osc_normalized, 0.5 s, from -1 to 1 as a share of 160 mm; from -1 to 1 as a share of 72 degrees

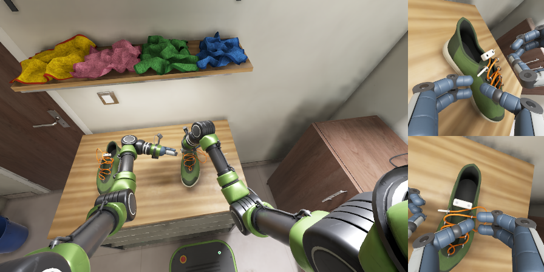R 606 -29 1025, 40 -10 -91, 28 -93 23, 4, tips 0 -11 130, 12 10 130, -12 9 130. L 602 66 992, 14 -75 -65, -62 -58 53, 10, tips 0 15 130, 12 -13 131, -12 -13 131. Base. Camera 110 -10 1785, 59 -9 -80, -15 -99 0

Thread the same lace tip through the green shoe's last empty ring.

[-0.005, -0.002, 0.003, 0.000, 0.000, 0.000, 0.94, 0.000, 0.000, 0.000, 0.000, 0.000, 0.000, 0.000, 0.000, 0.000, -0.002, -0.014, -0.001, 0.001, 0.006, -0.004, 0.83, 0.000, 0.000, 0.000, 0.000, 0.000, 0.000, 0.000, 0.000, 0.000, 0.000, 0.000, 0.000]
